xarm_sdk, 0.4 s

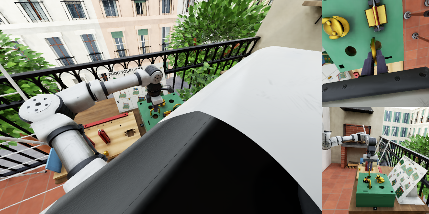R 555 -323 173, 1 0 -100, -93 36 0, 8. Base. Camera 228 -56 639, 49 -47 -73, -69 -72 0
arm.set_servo_cartesian([554.7, -323.3, 172.8, -179.7, 0.2, -111.3])
arm.set_gripper_position(63)
base.move(0.0, 0.0, 0.0)

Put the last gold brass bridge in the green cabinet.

arm.set_servo_cartesian([554.5, -321.8, 165.2, -179.6, 0.0, -111.4])
arm.set_gripper_position(1)
base.move(0.1, 0.0, 0.0)
